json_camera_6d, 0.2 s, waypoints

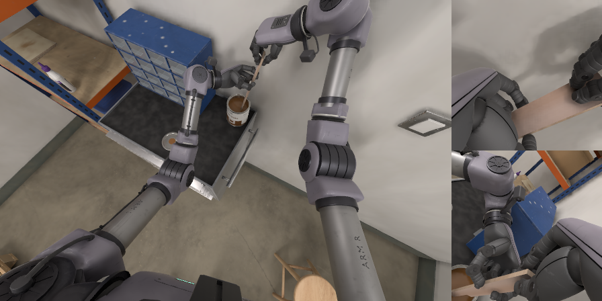R 111 -282 499, -3 12 99, -92 -39 2, 2, tips 15 38 125, 21 53 126, 5 56 125, -11 48 122, -29 50 110. L 114 -247 576, 91 41 -1, -36 78 -52, 11, tips 15 -27 109, 22 -60 109, 5 -46 63, -12 -43 56, -28 -40 51. Base. Camera 1669, 0 -36 -93
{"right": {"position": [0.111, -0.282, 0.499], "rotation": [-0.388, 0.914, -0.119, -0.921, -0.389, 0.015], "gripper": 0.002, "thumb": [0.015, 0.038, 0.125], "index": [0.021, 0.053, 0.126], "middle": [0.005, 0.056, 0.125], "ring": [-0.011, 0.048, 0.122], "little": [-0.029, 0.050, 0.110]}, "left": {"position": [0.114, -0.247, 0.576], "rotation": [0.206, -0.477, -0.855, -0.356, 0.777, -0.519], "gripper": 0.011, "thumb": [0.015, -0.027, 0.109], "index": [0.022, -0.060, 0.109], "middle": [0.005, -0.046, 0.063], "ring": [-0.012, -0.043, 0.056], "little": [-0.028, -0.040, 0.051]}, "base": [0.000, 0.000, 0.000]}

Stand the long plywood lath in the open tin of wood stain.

{"right": {"position": [0.112, -0.268, 0.531], "rotation": [-0.390, 0.913, -0.117, -0.920, -0.391, 0.016], "gripper": 0.000, "thumb": [0.019, 0.051, 0.120], "index": [0.020, 0.043, 0.122], "middle": [0.005, 0.050, 0.123], "ring": [-0.011, 0.049, 0.122], "little": [-0.029, 0.050, 0.110]}, "left": {"position": [0.113, -0.235, 0.609], "rotation": [0.203, -0.480, -0.853, -0.352, 0.777, -0.521], "gripper": 0.000, "thumb": [0.016, -0.037, 0.105], "index": [0.021, -0.054, 0.105], "middle": [0.005, -0.045, 0.063], "ring": [-0.012, -0.042, 0.056], "little": [-0.027, -0.040, 0.051]}, "base": [0.000, 0.000, 0.000]}
